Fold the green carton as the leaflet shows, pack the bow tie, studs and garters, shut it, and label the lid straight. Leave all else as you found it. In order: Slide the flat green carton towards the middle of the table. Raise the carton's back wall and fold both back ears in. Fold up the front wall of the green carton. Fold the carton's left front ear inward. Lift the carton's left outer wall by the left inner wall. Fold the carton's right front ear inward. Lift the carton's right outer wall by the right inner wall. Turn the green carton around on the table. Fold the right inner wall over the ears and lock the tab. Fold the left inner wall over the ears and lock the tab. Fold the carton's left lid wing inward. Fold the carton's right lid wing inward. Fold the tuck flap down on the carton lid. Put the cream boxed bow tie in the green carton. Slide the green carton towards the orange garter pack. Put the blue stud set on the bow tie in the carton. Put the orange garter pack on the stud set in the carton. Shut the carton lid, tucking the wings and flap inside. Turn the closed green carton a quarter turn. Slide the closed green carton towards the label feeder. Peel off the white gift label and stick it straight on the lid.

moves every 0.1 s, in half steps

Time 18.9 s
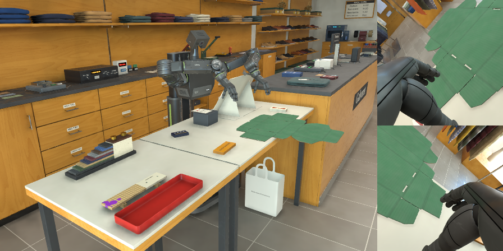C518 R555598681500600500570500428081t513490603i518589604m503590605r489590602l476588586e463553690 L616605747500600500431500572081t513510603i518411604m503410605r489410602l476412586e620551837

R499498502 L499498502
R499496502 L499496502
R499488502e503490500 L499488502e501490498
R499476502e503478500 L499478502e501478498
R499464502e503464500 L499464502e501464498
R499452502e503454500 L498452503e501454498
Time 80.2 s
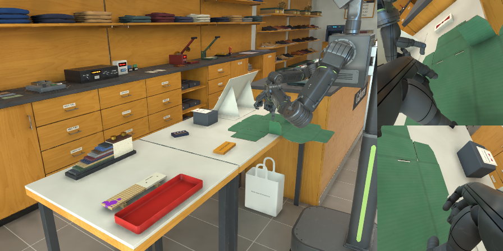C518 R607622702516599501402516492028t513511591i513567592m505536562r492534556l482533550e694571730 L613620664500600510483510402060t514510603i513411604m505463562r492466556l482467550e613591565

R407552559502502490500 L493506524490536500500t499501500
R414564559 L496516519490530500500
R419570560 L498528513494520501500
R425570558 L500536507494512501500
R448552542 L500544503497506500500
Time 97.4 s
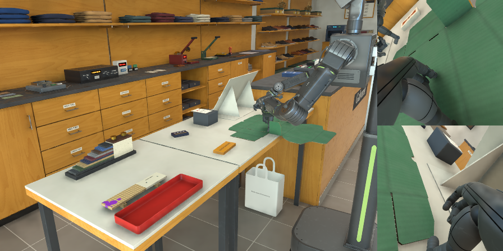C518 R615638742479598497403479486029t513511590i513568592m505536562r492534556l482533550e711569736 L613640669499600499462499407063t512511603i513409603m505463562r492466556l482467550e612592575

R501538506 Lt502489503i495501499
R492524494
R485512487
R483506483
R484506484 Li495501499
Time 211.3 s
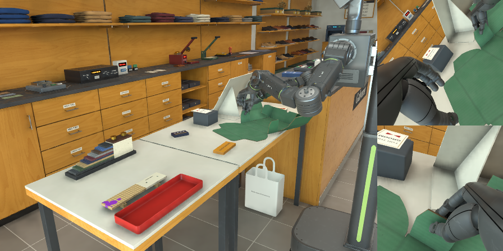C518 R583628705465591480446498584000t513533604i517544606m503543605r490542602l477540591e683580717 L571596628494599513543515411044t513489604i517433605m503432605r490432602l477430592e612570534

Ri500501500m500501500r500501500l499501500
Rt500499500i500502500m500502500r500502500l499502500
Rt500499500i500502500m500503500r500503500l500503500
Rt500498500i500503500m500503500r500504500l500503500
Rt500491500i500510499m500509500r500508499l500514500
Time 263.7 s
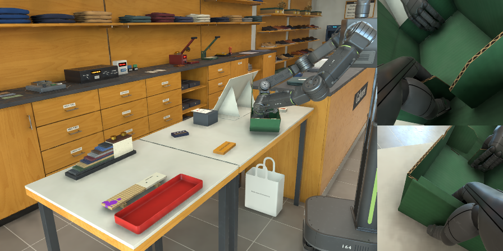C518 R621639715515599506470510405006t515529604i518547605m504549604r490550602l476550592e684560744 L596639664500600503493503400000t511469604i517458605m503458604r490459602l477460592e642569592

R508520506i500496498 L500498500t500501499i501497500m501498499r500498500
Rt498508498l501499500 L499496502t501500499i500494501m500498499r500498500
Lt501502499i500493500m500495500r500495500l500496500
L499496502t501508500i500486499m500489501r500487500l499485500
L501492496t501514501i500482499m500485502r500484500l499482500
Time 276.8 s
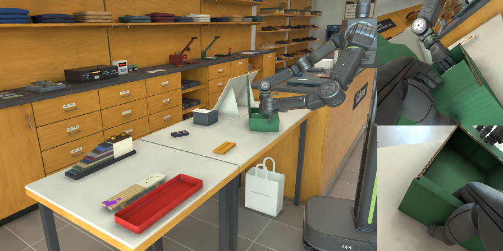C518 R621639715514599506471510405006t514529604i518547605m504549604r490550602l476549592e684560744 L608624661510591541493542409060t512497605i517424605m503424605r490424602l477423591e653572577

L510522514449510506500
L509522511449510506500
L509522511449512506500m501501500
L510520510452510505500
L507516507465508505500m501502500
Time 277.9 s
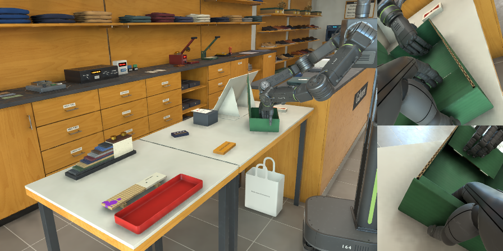C518 R621639715514599506471510405006t514529604i518547605m504549604r490550602l476549592e684560744 L611629663507600499484500401061t512497605i517424605m503424605r490424602l477423591e643566583

R508516506t500504499i500498500l500499500 L500508500500500497500t500497500i501505500m500501500r500505500l500505501
R508512506t500499500i500499500l500499500 L498520499499502494500m500500501
Ri500501500m500501500r500501500l500501500 L495530497499502492500t500497500i500505500m500499500r500505500l500506501
Rt500498500i500502500m500502500r500502500l500502500 L496532495499502492500t500497500i500499500r499500500l500504500
Rt500498500i500503500m500503500r500503500l500503500 L497528493497500490500t500497500i500498500l500504500
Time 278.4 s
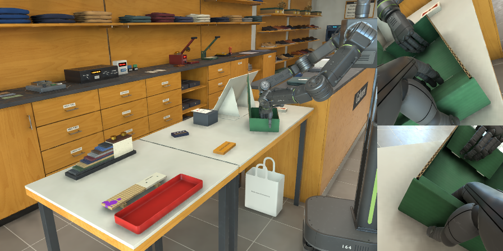C518 R621639715514599506471510405010t514527604i518549605m504550604r490551602l476551592e684560744 L610633662511599499483501402056t512494605i518428605m503423605r490428602l477430592e643567585

Rt500497500i500503500m500504500r500504500l501504500 L497522493496500492500t500497500l500503500
Rt499491500i500510500m500510501r500509500l501510500 L497518493496500492500t500497500l500504500
Rt499484500i500515500m500516501r500511500l500512500 L499516494493500493500t500497500
Rt499486500i500516500m500519501r500512500l501514500 L499512494493500493500t500497500l499499500
R509512504t499492500i499515500m499521500r500510501l501511499 L499506494491500491500t500496500
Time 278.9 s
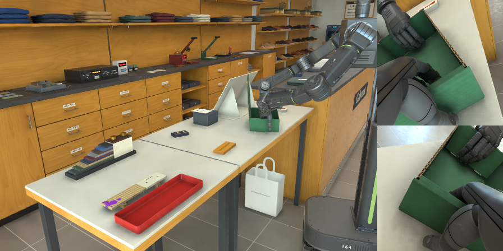C518 R621639716515599507471511405037t513512605i518562605m504563603r490563601l476566592e684560744 L610636660516599495483498402052t512490605i518427605m503423605r489427602l477432592e642568588

Ri499512500m499519501r500510501 L497502493491500491500
Ri499510500m499516501r500509501 L497498493492502494500t500496500
Ri500508500m500513502 L497498493t500497500
Ri500505500m500511502r500508500 L500494493494502498500t500496500
L500492493r501501500l500500499
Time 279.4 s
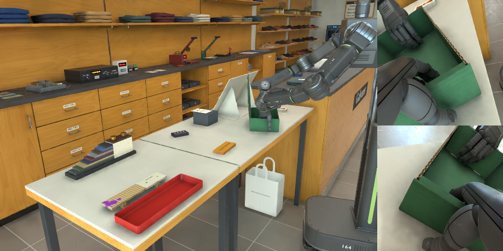C518 R621639716515599506471510405049t512511605i517573605m503572603r490569602l477570591e684560744 L610636659519598491481494402047t513485605i518427605m503423605r489425602l477430592e641567589

Ri501500500m500508503r499506500 L499488492501498498500t500496500r501501500l500501500
Ri501499500m500507503r499504501 L499488492506498499500t500496500r501501500l500501500
Ri500496501m500506504r499502501 L497490490508498499500t500496500r500501500
Ri500495501m500505504 L499492492t500496500r500501500
Rm500504504r500500501 Lt500496500
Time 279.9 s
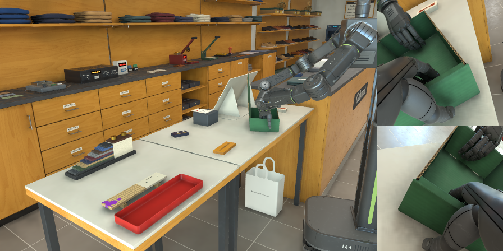C518 R621638715515599505470509405047t512511605i518569606m503572604r489572602l477570591e684560744 L609634657520598494482498402042t513479605i518426605m503423605r490425602l477429591e641567587

Rr500499500 L500496497503498500500t500496500r500501500
Rm500503504r500497500 L501494498t500496500
Rr500496499 Lt500497500
Rm500503504 L500494500t500497500
R508518506503500495500m500502503 Lt500496500
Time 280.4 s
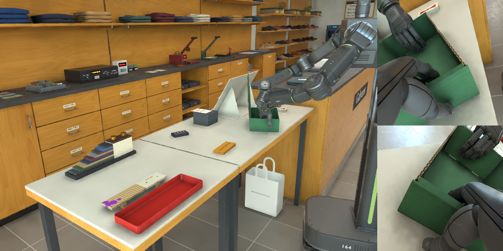C518 R621638715514599504470508405046t512511605i518568606m503571606r489569602l477570591e684560744 L609633657520598495482499402037t513474605i518426605m503423605r490424602l477429591e641567586

hold
Rm501501503 Lt500496500r500501500
Lt500496500
Rm500500502 Lt500496499
Rm500500502 Lt500493497i500505500m500502500l500500501
L502500501t502476488i499515499m500508499r500504500
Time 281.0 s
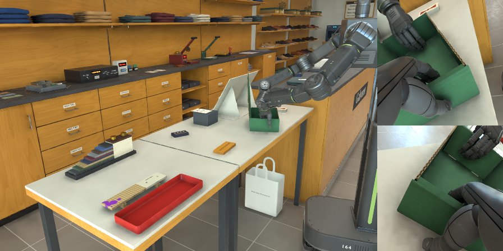C518 R621638715515599504470508405046t512511605i518568606m503571606r489568602l477570591e684560744 L609633657520598495482499402033t513470605i518427605m503423605r490424602l477428591e641567586

Rm500499502 Lt505464477i499523497m500513499r500506500
Lt506462474i499524496m500512499r500507500l500502500
Li500523495m500510499r500507500
Lt506467477i500524494m500510498r500507500
Ll500502500
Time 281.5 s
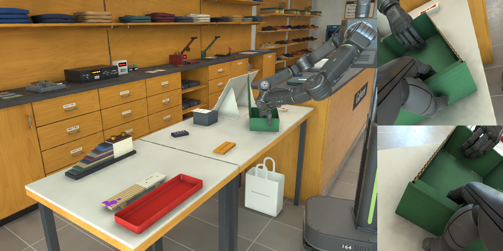C518 R621638715515599504470508405044t512511605i518568606m504567605r489568602l477570591e684560744 L609633656521598495483499402017t513462602i518434605m503432605r490431602l477430592e642567586

hold
Rm500504503 Li499521495r500506499l500502500
R509516504 L501494506t505467477i499522494m500508498r500506499
Rm500506503 L500492507t505468478m500507499r500505499l500502500
Rm500507503 L501488508r500505500l500502500
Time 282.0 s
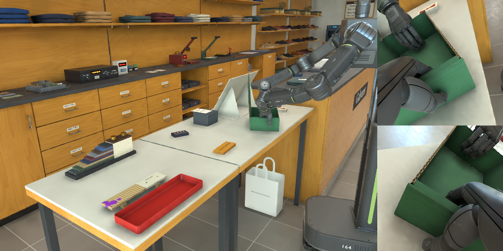C518 R621638716515599504470508405043t512511605i518568606m503566605r489568602l477570591e684560744 L609633656520598494482498402004t514457601i518441604m503439603r490438601l477432592e641566585

Rt501500500m500508503 L501488508t505468478r500505500l500503500
Lt505468477l500503500
Rm500509503 Lr500505499l500503500
Lt505468476i499518494r500504499l500503500
Rt500501500m500510503 Ll500503500
Li500518494l500503500
Rm500511503
hold
Rt500501500m500512503
Lt504469477
Rt500502500m499513503
hold
Rm499514503
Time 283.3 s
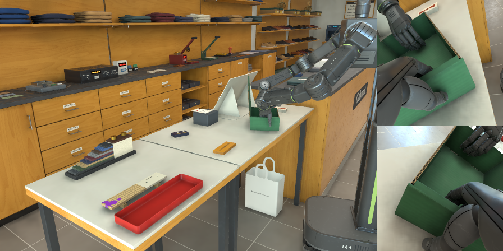C518 R621638716515599504470508405044t513511604i518568606m503567605r489568602l477570591e684560744 L609632656520598494482498402004t514457602i518441604m503440604r489439602l477437591e641566585

L500498507t503474484i499514496m500501500l499500500
Rm500514503 L501504508t502478487i499512497m501500500r501503499
Rm500515503 L500510510t501481489i499510497m500499500
L500512510t501483491i500508498r500502499
Rt500499500m500516503 L500514510t500485492i500507498l501500500
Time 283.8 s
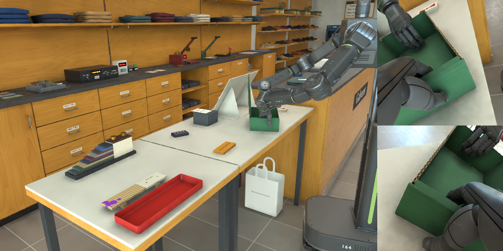C518 R621639716515599504470509405043t513512604i518568606m503567605r489568602l477570591e684560744 L609634656520598494482498402006t514458603i518442605m503439604r490440601l476436591e641567586

L502518511i500506498
L502524511t499486493
Rm501517503 L502526511503500500500t499487493i500504499m500499500r500501500
L501528508t499486494i500503500l499500500
L501528508t500485493r500500501l499501500
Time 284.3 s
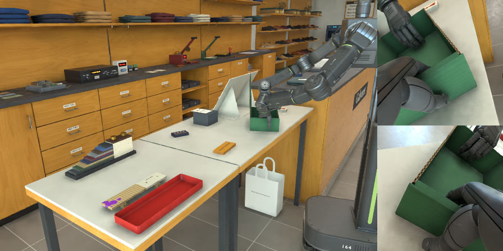C518 R621638716515599504470509405044t513511604i518568606m503567605r489568602l477570591e684560744 L609636657520598496482499402008t513461604i518444604m503438604r490441601l477436591e642568588

Rm501518503 L503528507t502480490i499503500
L504526505500498497500r500499501
Lr500498500
L505522506r500498500
Rm502518502 Lr500499500
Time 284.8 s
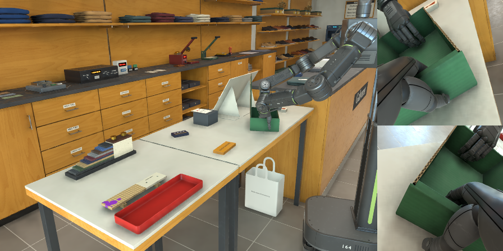C518 R621638716515599505469509405044t513511604i518568606m503568605r489568602l477570591e684560744 L609637657518598497482500402008t514461604i517444604m503438604r490439602l476437591e642568588

Lr500502500
hold
Rm503519502 Lr500501500
Lr500498500
hold
R504514501 L505520506t501485493i500502499r500499500
R504496501 L505514506t500495498i500501500r500501500
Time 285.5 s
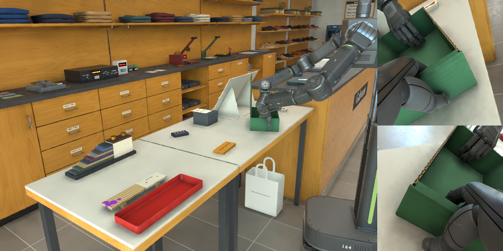C518 R621638716515599504469509405047t513511604i518568606m504572605r489568602l477570591e684560744 L609637657517598497482500402008t514462604i517444604m503438604r490439602l476437591e642568588

R504472501m500508502 L505508506t500501500i500499500l500499500
R503450502501498498500t500504500i500498500m499500500 L505500506t500501500i500498500m500498500r500499500l500498500
R503428502499498502500t501514498i500493499m499489498 L505494503t500501499i500497500m500497500l500497500
R508410503493498507500t502528493i499485497m499485497 Lt500501499i500497500m500496500r500497500l500497500
R513404502489498509500t500496500i500502500m500500499 Lt500506500i500494501m500494501r500494500l500494500
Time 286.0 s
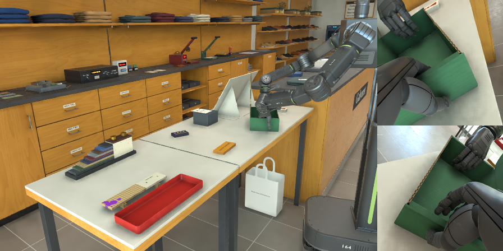C518 R622629716515599504470508405031t513522603i518561605m504570605r489568602l477570591e687557751 L609636658519598497483500401015t514465604i517442604m503435604r490438602l476434591e642568587

R509412484486500512500m500499500e529472545 L506496499t499521500i500488501m500489501r500489500l501489500
R502430460489506512500t499485503i500507501m500497501r500497500l500497500 Lt499528499i500487501m500488501r500490500
R489458426494514513500t499492501i500504500m500496500r500500501l500499500 Lt499519499i500492500m500493500r500494500l501496500
R478482399496522512500t500497500i500501500 L501496498t499508500i500498500m500499500r500499500l501502500
R473500386499526512500r500501500l500501500 L501480498i501502500m500502500r500503500l500504500
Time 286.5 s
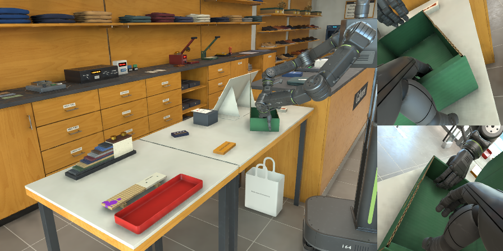C518 R620617705506600498463500407043t512511605i517567605m504567605r489568603l477569591e690554756 L609636658521598496483500401051t513490604i517429605m503424605r490428602l477426592e642568587

R472512387499526509500 L503458500i501504500m500504501r500504500l500504500
R479534412500520507500 L504440501500500503500m500504500r500504500e488478472
R489560439498514506500 L507428505501500508500i500502500m500505500l500502500
R497584469 L508420506503500517500m500504500
R502596487 L509418504505500521500m500504500
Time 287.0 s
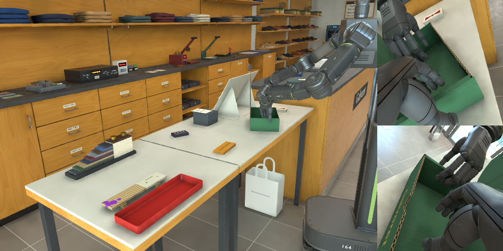C518 R616626691501600497453498412044t513511604i518567605m504567605r489568602l477569591e687560748 L610623659515599497483499401046t512489604i518433605m503430605r490432602l477430592e641564581

R505594496 L498426482510494524500m500503500
R506584499 L482440453513484524500
R504568501502500501500e494520464 L460458421518476523500
R504552498 L446470399521470522500
R503530500 L437476392522470521500
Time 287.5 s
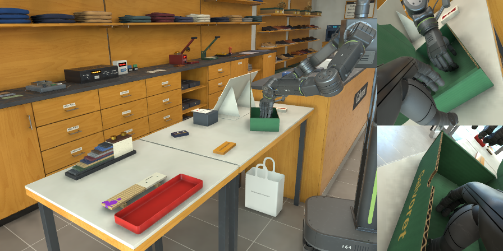C518 R616639690501600497453498412046t513509604i518567605m504567605r489568602l477569591e686565740 L603613647499600508495508400045t512489604i518433605m503432605r490432602l477430592e645558566

L431480400520472517500
R505522503t499503501 L417482430515478513500
Rt500504501 L405486465510484507500
L396486495
Rt499505501 L395486517
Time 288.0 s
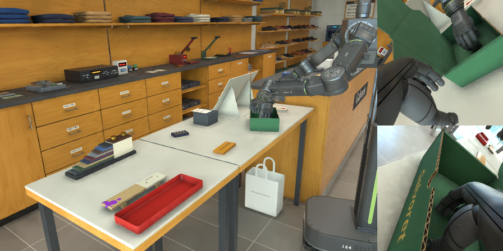C518 R616639690501600498452499412046t513509604i518567605m504567605r489568602l477569591e685565739 L588610636491598516507517402044t512489604i518433605m503432605r490432602l477430592e647555561

Rm499501501 L411488533
Rt499506501 L435490547499500502500
Ri500501500 L466496562
L498500569499498502500
Rt499507500 L531502556500492500500e502504501
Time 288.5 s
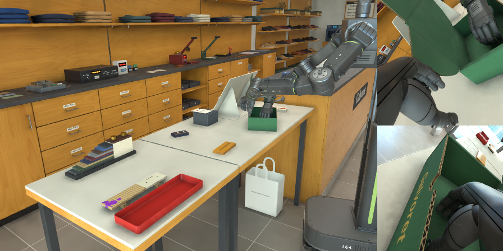C518 R616639690501600499452500412048t512506605i517567605m503566605r489568602l477569591e685565739 L576608645490598517508518402042t512489604i517437605m503432605r490432602l477430592e639557573

Rt499509500 L560502537498486499500i501495500
Rt500512499m501503501 L578502521498478496500i501493500
Rt501513499 L585502518498472496500i501492500
Rt502514499m501503501 L584502527499468494500i501493500
Ri500499500 L577502540502468494500
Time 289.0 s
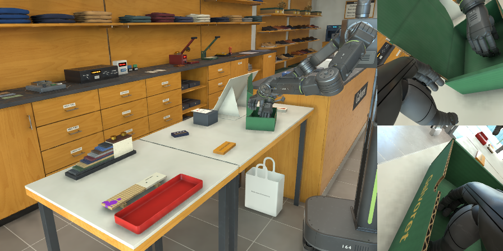C518 R616639691501600499452499412049t511507604i518570605m503568605r489568602l477569591e685565740 L590609650490598515525517405045t512489604i517431605m503432605r490432602l477430592e644557566

Rt503514499i500498500 L567502554503468492500i501497500
Rt503515499 L552500566505466493500
Rt504516499i500497500 L533498575503464495500i501499500
L520498575503466495500
Rt504517499 L532500549499480494500i500500499
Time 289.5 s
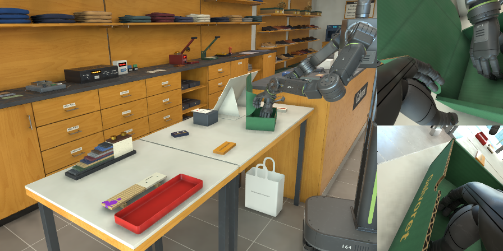C518 R616639691501600499452499412049t511507604i518569605m503569605r489568602l477569591e686565740 L599609662491598515546518413045t512489604i519430605m503433605r490432602l477430592e649564570

Rt505518499i500496500 L550502516496496495500i499501499
Rm501500502 L571504489493510495500i499502500m501499500
Rt505519499i500496500 L579504475493516495500
L581504471492520494500
Rt505520498 L576504472492518494500i500501500
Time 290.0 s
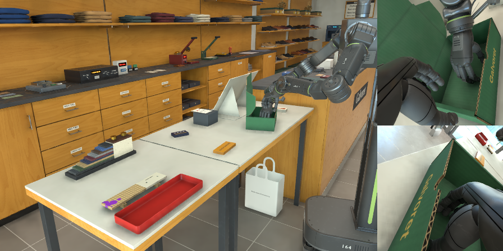C518 R616639691500600498452499412046t511508604i518565605m503569605r489568602l477569591e686565740 L612609660494599511541513410045t512489604i518432605m504432605r489432602l477430592e652565567

Rt506520498i500501500m501499501 L555504480493514495500
Ri500502500 L531502487497508498500
Rt506521498m501498501
hold
Rt506522498
Rt506522497m500497501 L500500500
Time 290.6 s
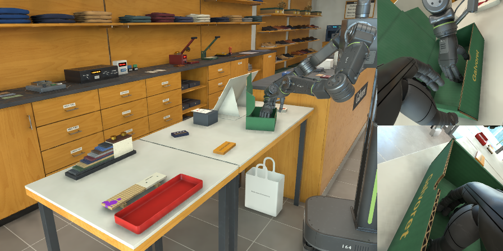C518 R616639691500600498452499412047t512508605i518567605m504569606r489568602l477569591e686565740 L618609658496599509537510408045t512489604i518432605m504432605r489432602l477430592e654564563

R507502497498502499500
R502466501498506499500t506521497
R497428508498510499500
R492390511497512500500t498490502m500499500
R495382521499512502500t496483503m500501499 L503502517499506502500
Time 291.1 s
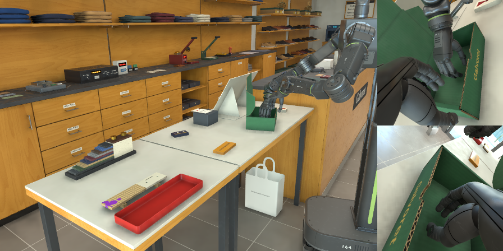C518 R615631691501600498449499414025t517529602i518567605m504566606r489568602l477569591e687562745 L617610658496599509537510408045t512489604i518432605m504432605r489432602l477430592e654564563

R497390535498514503500t495483502 L496510544497520500500
R505414562498514503500t497490500 L488516570494532498500
R515446596495516507500e551466570 L479520585494538498500
R525470625496516509500 L479520593494542498500
R533482641496516512500 L480520594493542500500
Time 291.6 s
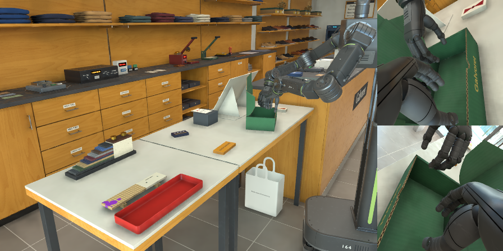C518 R615616702498600496442496419043t513512604i518567605m504568605r489568602l477569591e694555758 L615612668498600507522507403045t512489604i518432605m504432605r489432602l477430592e646566575

R538486644496516512500 L484524589493540500500
R537488646496518512500 L486530583493538500500
R535490645496518512500 L490544566496530499500
R532490645496518512500 L494562547
R516488634498516510500 L499578529500510500500
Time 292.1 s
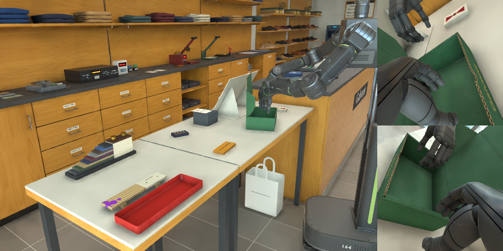C518 R622613733488599494432487427043t513511604i518567605m504568605r489568602l477569591e711551769 L612620685501600503496503400045t512489604i518432605m504432605r489432602l477430592e639567594

R489488612497512508500 L503588517
R456486587498508506500 L504588508
R422488565e428504474 L504584505
R406488539 L503572502
R404488515 L502556501
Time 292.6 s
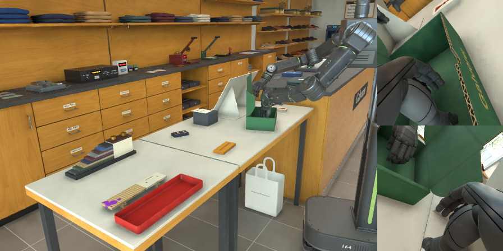C518 R615611751484598493429483432043t513511604i518567605m504568605r489568602l477569591e706551767 L612635688501600503494503400045t512489604i518432605m504432605r489432602l477430592e643572602

R420492485 L501538498
R441494451 L504522498
R475500438503502500500
R513502440501506498500 Lt500497500
R541500448498512499500 Lt501497501
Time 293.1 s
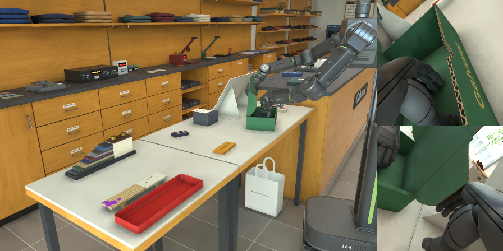C518 R603610746484598494429484432043t513511604i518567605m504568605r489568602l477569591e696551762 L612639689500600502494502400046t512491604i518432605m504432605r489432602l477430592e643572605

R557500450497516498500 Lm499500500
R556498444495520497500e555486534 Lt501496501
R546498435495520497500
R530498426495522497500 Lt501495501
R515498420495522497500i501501500 Lm500500501
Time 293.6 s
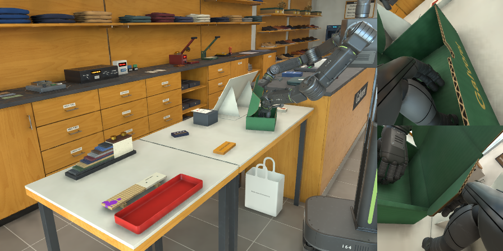C518 R613610735485599494420484443043t513511604i517566605m504568605r489568602l477569591e706549768 L612639689500600501494501400046t512491604i518433605m503432605r489432602l477430592e643572605

R496498419493522495500 Lt501494501
R478498421493522495500i502503500 Li499500501
R485500431 Lt501493501
R514500446501502496500i500501500 Lt501495500i500501500
R548500463503490495500m501503500 L503520492503500500500t501491500i500503500m500501500
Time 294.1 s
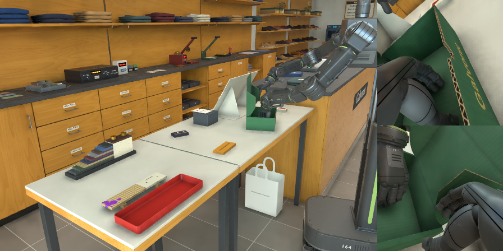C518 R613610721487599492413484454043t513511604i518568605m503566605r489568602l477569591e704553765 L612639689500600501494501400046t512491605i517432606m503433605r489432602l477430592e643572605

R571502476505482493500 Lt501487499i500507499m500503499
R580502480504480491500 L503520495t501485498i500507499m500504499
R581502481504478491500m501502500 Lt501487498i500506499
R570502483503482492500m500501500 Lt501489499i500503500m501500500
Rm500499500 Lt501492500i500501500m500499501
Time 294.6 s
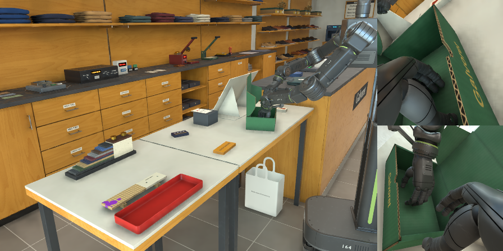C518 R628610716492599493418489443044t513511604i518568605m504569605r489568602l477569591e712551769 L612639688500600501494501400042t512490604i518435605m503436604r489432602l477430592e643572605

R522502496 Lt501494500
Lt501495500i500500501m500498500
Lt501496500i500499500
hold
hold
Lt501496501
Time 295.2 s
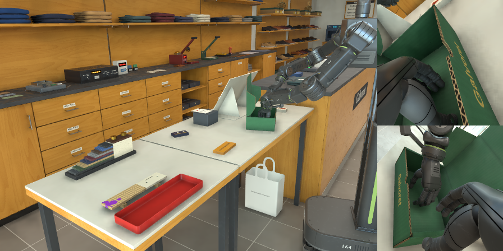C518 R631610716493600493420491441044t513511604i518568605m504568605r489568602l477569591e713550770 L612639689500600501494501400044t512491604i518435605m504434605r489432602l477430592e643572605

R497500500 Lt501497501
R496500499
hold
hold
Li500498501
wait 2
R477484506496520509500t500504501i500495500m500496500r500496500l500496500
R453468511493538517500t500511499i500494499m500497499 Li500497500
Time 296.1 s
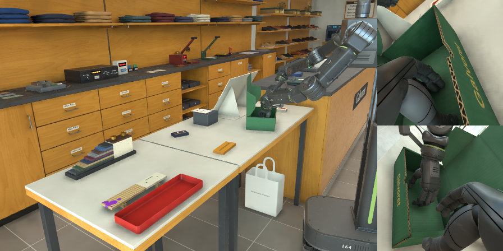C518 R630610716492599493419490443043t513512604i518567605m504567605r489567602l477569591e713550770 L612639689500600501494501400044t512491604i518436605m504433605r489432602l477430592e643572605

R435452513490554525500t500502500i500498500m500498500r500498500
R430442509488558528500t500506499i500497500m500498500r500498500
R437424500489554529500t500497500i500500501r500499500
R445404488490546528500i500499500
R454386478493536527500t500497501
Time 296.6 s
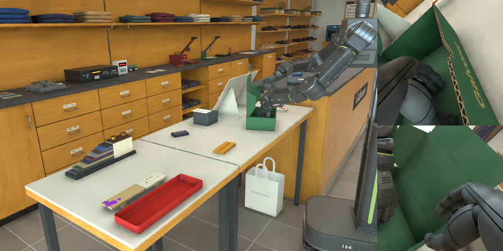C518 R617598717473596492407472475034t513517604i518563606m504563605r489564602l477565591e714558765 L612639689500600501494501400044t512491604i518435605m504433605r489432602l477430592e643572605

R460376470496532527500e471522475
R460374467497528525500
R454380468497530525500
R440398475499532526500
R423420480500534524500
